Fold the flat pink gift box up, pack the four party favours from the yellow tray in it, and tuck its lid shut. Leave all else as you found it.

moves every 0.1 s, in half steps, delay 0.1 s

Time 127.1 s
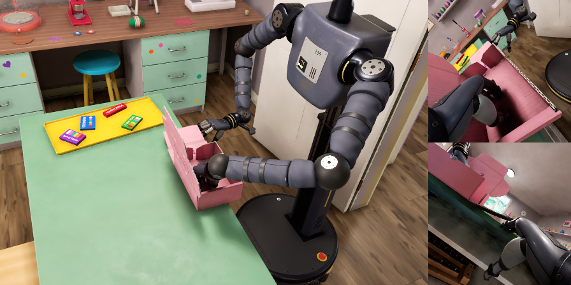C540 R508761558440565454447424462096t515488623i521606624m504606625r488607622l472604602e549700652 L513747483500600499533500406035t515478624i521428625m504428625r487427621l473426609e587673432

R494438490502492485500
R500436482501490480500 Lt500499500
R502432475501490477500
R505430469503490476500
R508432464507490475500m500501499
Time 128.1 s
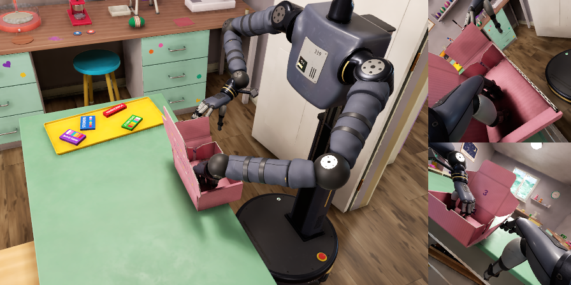C540 R513728543479588458430456444096t515488623i521604625m504607625r488607622l472604602e533682657 L513746483500600499533500406034t515478624i521429626m504428625r487427621l473426609e587673432

R507476462524486485500 Li500492501
R503482470519488488500t500502501i501500500m500498500r500497500l500499501
R500484473515482492500t500504501i501499500m500499500
R496482469512472495500t500511503i500496502m500497501r500496500l500498501
R492486470509466498500t500519504i500491502m500494501
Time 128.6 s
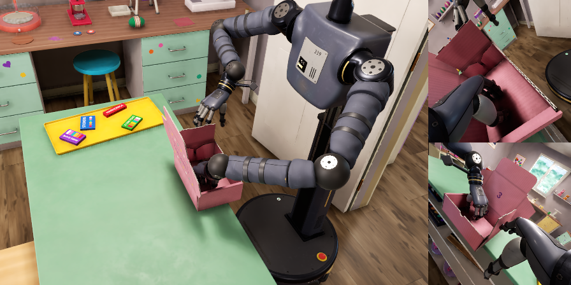C540 R515722534494596473436475427096t515490624i520600626m504605625r488604622l472603603e521680646 L513747483500600500533500406034t515478624i521428625m504428625r487427621l473426609e587673432

R488492474509464498500t500519503i500492501m500493500r500497500l500498501
R486498475509464498500t500521502i501490501m500493500
R486500475510464499500t500517501i501491501m500494500r500496500l500497502
R488504474510464499500t500512499i501493500m500495500e467464468
R488508471511464501500t500504499i501497500r500496500l500496502e466466461 Li499491501
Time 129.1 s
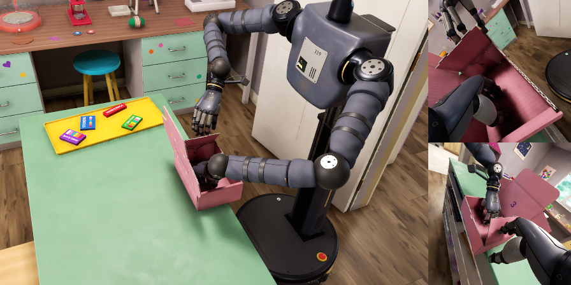C540 R512720528502598481463483409057t515519628i519586628m504595626r488600622l472600605e512671640 L513747483500600499533500406034t515478624i521429625m504428625r487427621l473426609e587673432

R488510471511464501500t500505498i501497499m500497500e469470458
R488514471510464502500t500505498i501497499m500496500r500496500l500497502e472476456
R488516471508464503500t500487498i502503498m500491500r500488500l499493503 Lt500501500
R488518471508464503500t500493499i502499498m500487500r500482500l500491503
R488520471510464505500t500486499i502508498m500493499r500492500
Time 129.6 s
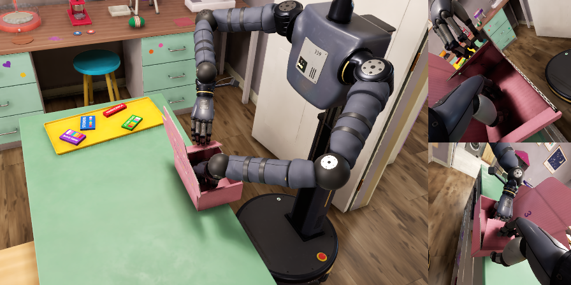C540 R510723521504599491496491401048t515519625i520578626m504587626r488589622l472592608e504664629 L513747483500600499533499406034t515477624i521428625m504428625r487427621l473426609e587674432

R488524474510464505500t500494499r500498500l501498500
R489522478508470503500t500489499i501516499m500508499r500508500l500502499 Li500492502
R491518484505478503500i501514500m500509501l501502500
R492516488504482505500i500508500m500510501
R491516489504482505500i499498501m500507501
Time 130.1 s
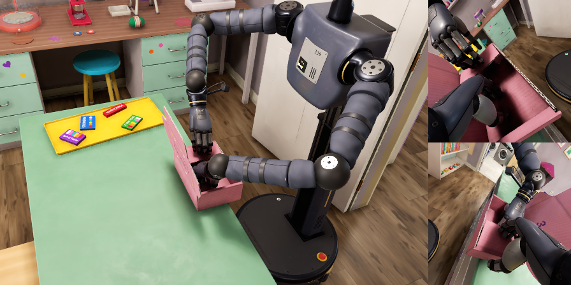C540 R508728516502600498523498403069t515506624i522594624m504586625r488589622l473590609e500663618 L513746483500600499533500406035t515478624i521428626m504428625r487427621l473426609e587674432

R493512492504488502500i499495501m500505500l500501500 Li501492501
Rm500504500
hold
R497502500500500500500i500499500m500501500
Rt500503500i500497500m500499500r500498500l500499500
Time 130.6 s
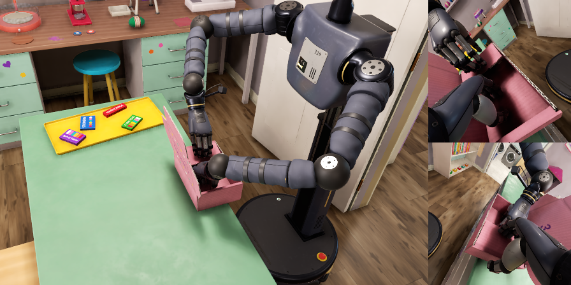C540 R507729515501600500530500405071t515504624i521590625m504592625r488590622l473590609e500664614 L513747483500600500533500406035t515478624i521428625m504428625r487427621l473426609e587674432

R496512493500490500500m500495500r500497500
R494526487500480500500t500505500i500495500r500495500l499497500
R495534488502482499500m500495500l499499499e501514477
R495534494t500503500i500498500m500499500r500495500l499498499e501510483
R494532500t500516499i500492500m500496500r500496500
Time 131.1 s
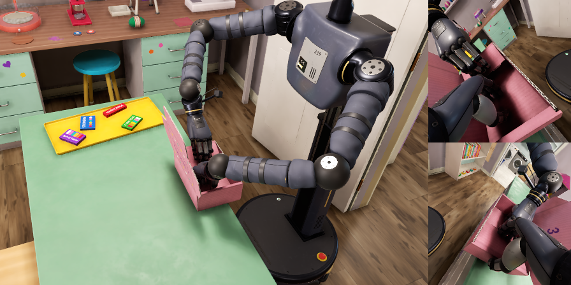C540 R506734513501600500540500408061t515509624i521584625m504586625r488585622l473583611e500666611 L513747483500600500533500406035t515478624i521428625m504428625r487427621l473426609e587673432

R495532504t502532495i499484499m500491500r500496500l499498498 Li499492501
R495532507t504545487i499477496m500487498
R497532505i499479496 Li499492502
R500536503t504540486i500479495m500489498r500495500l500496500 Li500492502
R500540497t503530491i500486497m500493500r500492500l500492500
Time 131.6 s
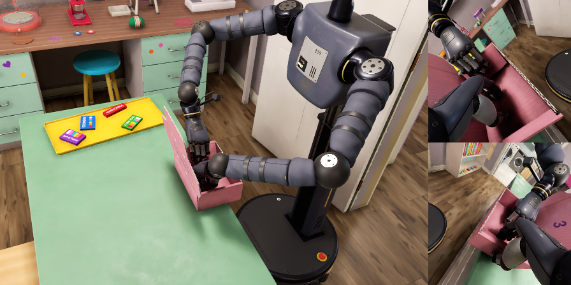C540 R505739517500600501539501408028t516528621i520569624m504573623r488580622l472582609e501668611 L513747484500600499533499406034t515478624i520430625m504428625r487427621l473426609e587673432

R503542492t502522494i500490497m500497500 Li501489502
R506544489t501517496i499494498 L503522492
R506544489t502525491i499489496m500499499 Li501488502
R506540492500498497500t503527491i499489497m500498500
R505540493t503528490i500489497 L502524496i502489501
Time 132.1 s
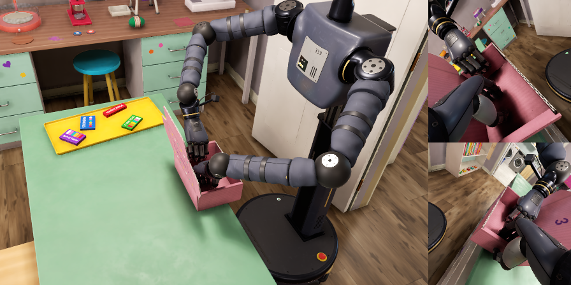C540 R504740518499600500539500408019t516533619i520564623m504568622r488573622l472574609e502670612 L514746483499600498533499406035t515478624i520429626m504428625r487427621l473426609e587673432

R503540495
R502540499 L500524497
R502540499
R502538499
R501538502t503525491
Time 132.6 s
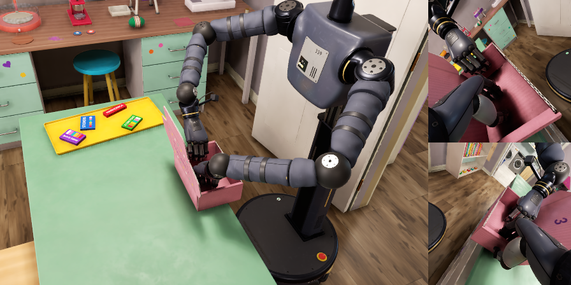C540 R504740518500600499540499408017t517535619i521567623m504568623r488573622l472574609e502670613 L513746483499600499534499406035t515478624i521428626m504428625r487427621l473426609e587674432

R500538503
R500536503
R500536503
R500536503
hold
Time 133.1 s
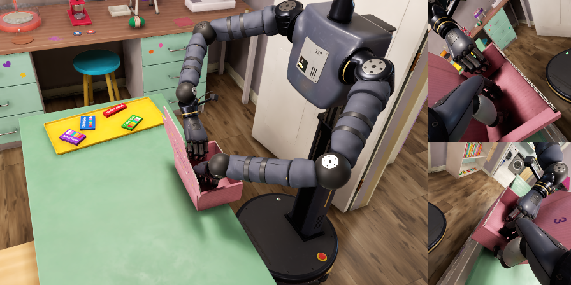C540 R503740519500600498540498408017t517538619i521569624m504570624r488573622l472574609e502670615 L513746483499600499533499406035t515478624i521428626m504428625r487427621l473426609e587674432

hold
R501516502
R501500502503500497500
R500500503492500494500t503526488i499477493m501489497r500495500l500496500
R501500504478500490500t503527488i499475493m501487497r500493500l500493500
R500502506473500487500t503527487r500493500e519528534
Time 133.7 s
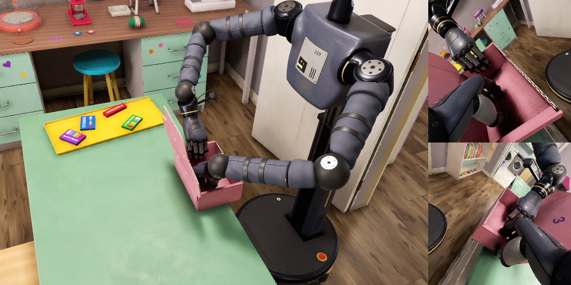C540 R503740519502600496540496408016t516539619i521570625m504571624r488572622l472573609e502671617 L513747483500600500533500406035t515478624i522428626m504428625r487427621l473426609e587674432

R500502503475500487500t504527486i500476492m500488496r500494498l500495500
R500502497483500493500r500493498
R502498493495500497500t505525487i500480493m500492498r500494498l500496500 Li499490500
R505498490508500503500m500493498r500497499l501498500
R505498488521500508500t504525486r500497499l501498500 Li499490501
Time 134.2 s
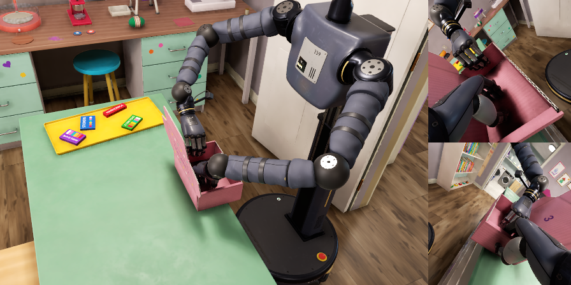C540 R503740521509598480539478411003t516544619i521562624m504563623r488564621l472566609e506676623 L513747483500600499533499406035t515478624i522428625m504428625r487427621l473426609e587674432

R505500488528500510500t504526485l501498500
R505500488528500510500
R505500490518500508500 Li499492502m500500501
Rt505528484r500498500l500498500
L504522499
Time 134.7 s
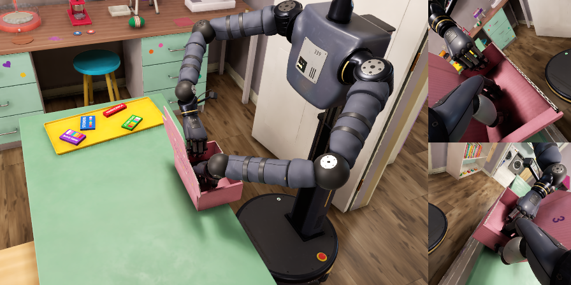C540 R503739520501600500540499408003t516543620i522561625m504562623r487562620l473563609e502669616 L513747483500600499533499406035t514478624i521427625m504428625r487427621l473426609e587673432

hold
R503504495503500500500 Li500492502
R505508493514500504500
R503512492524500509500t505529483i498482492m500495499l500499500e487476458
R503516492526500512500
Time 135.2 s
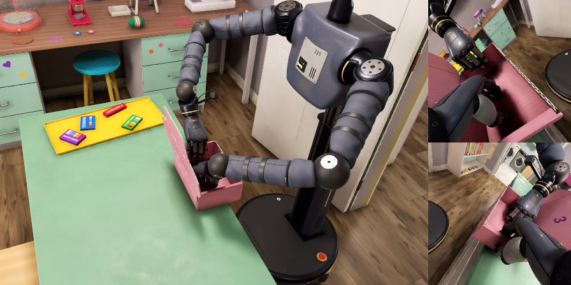C540 R503739520499600503540504408004t516543620i522561625m504562623r487562621l473562609e501668614 L513746483500600499533499406035t515478624i521428626m504429626r487427621l473426609e587674432

R502520493525500510500t504523488i499486494m500497499 Li500492501
Rt501509497i501496499m500499500r500499500
R500518497t500500499i501501501m500501500r500502500l500501500
Rt500500499i501503501m500503500r500504500l500503500
Rt500499499i501504500m500505500r500505500l500505500 Li501493501
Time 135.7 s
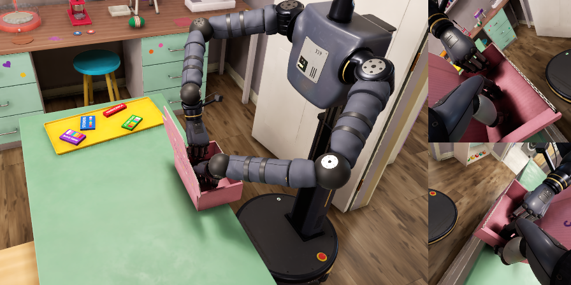C540 R503740520492598518539519410006t516539621i521560624m504561623r487561621l473561609e499663606 L513746483499600499533500406035t515478624i520428626m504429626r487427621l473426609e587673432

Rt501498500i501505500m500505500r500505500l500505500
Rt500487502i500510500m500508501r500507501l500510500
R499498498486500493500t500483503i500507501m500505502
R497494500473500487500t499487503m500504502 Lm500500499
R495492504466500485500r500502500
